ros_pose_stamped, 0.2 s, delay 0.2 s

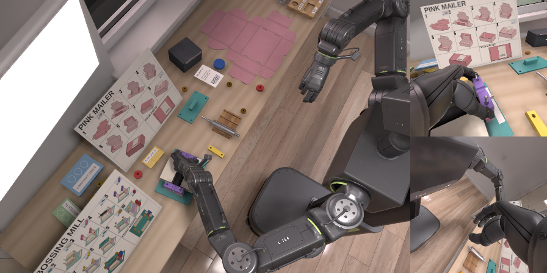R 303 -85 372, 0 -1 -100, -13 99 -1, 22, tips 13 22 105, 20 57 106, 5 57 105, -8 34 56, -18 33 50. L 582 229 84, 9 -51 -85, -99 -16 -1, 71, tips 12 3 104, 20 -81 105, 5 -81 105, -8 -36 47, -18 -36 43. Base. Camera 348 515 1178, 19 -34 -92, -85 -53 2
right_pose: {position: {x: 0.3031, y: -0.0854, z: 0.3715}, orientation: {x: 0.064, y: -0.998, z: 0.003, w: 0.001}}
right_gripper: {position: 0.0222}
right_thumb: {thumb_x: 0.0126, thumb_y: 0.0220, thumb_z: 0.1046}
right_index: {index_x: 0.0195, index_y: 0.0569, index_z: 0.1057}
right_middle: {middle_x: 0.0048, middle_y: 0.0566, middle_z: 0.1054}
right_ring: {ring_x: -0.0084, ring_y: 0.0335, ring_z: 0.0556}
right_little: {little_x: -0.0181, little_y: 0.0327, little_z: 0.0497}
left_pose: {position: {x: 0.5822, y: 0.2293, z: 0.0839}, orientation: {x: 0.732, y: -0.625, z: 0.210, w: 0.172}}
left_gripper: {position: 0.0710}
left_thumb: {thumb_x: 0.0124, thumb_y: 0.0029, thumb_z: 0.1041}
left_index: {index_x: 0.0200, index_y: -0.0806, index_z: 0.1054}
left_middle: {middle_x: 0.0051, middle_y: -0.0808, middle_z: 0.1053}
left_ring: {ring_x: -0.0082, ring_y: -0.0360, ring_z: 0.0469}
left_little: {little_x: -0.0184, little_y: -0.0355, little_z: 0.0426}
base: {forward: 0.0000, left: 0.0000, turn_left: 0.000}

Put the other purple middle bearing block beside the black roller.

right_pose: {position: {x: 0.3033, y: -0.0851, z: 0.3715}, orientation: {x: 0.064, y: -0.998, z: 0.004, w: 0.002}}
right_gripper: {position: 0.0220}
right_thumb: {thumb_x: 0.0128, thumb_y: 0.0226, thumb_z: 0.1046}
right_index: {index_x: 0.0195, index_y: 0.0564, index_z: 0.1057}
right_middle: {middle_x: 0.0049, middle_y: 0.0571, middle_z: 0.1056}
right_ring: {ring_x: -0.0084, ring_y: 0.0336, ring_z: 0.0556}
right_little: {little_x: -0.0179, little_y: 0.0326, little_z: 0.0495}
left_pose: {position: {x: 0.5822, y: 0.2295, z: 0.0714}, orientation: {x: 0.732, y: -0.625, z: 0.209, w: 0.172}}
left_gripper: {position: 0.0564}
left_thumb: {thumb_x: 0.0130, thumb_y: -0.0185, thumb_z: 0.1047}
left_index: {index_x: 0.0197, index_y: -0.0693, index_z: 0.1064}
left_middle: {middle_x: 0.0046, middle_y: -0.0694, middle_z: 0.1046}
left_ring: {ring_x: -0.0082, ring_y: -0.0362, ring_z: 0.0468}
left_little: {little_x: -0.0182, little_y: -0.0356, little_z: 0.0426}
